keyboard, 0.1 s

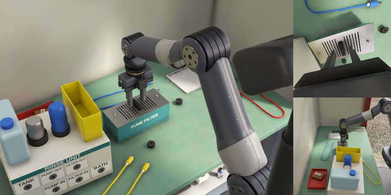R -38 921 1058, 0 100 0, 81 0 58, 42. Base. Camera 1037, 0 65 76, 100 0 0

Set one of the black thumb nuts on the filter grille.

> d5 r4 s11 q4
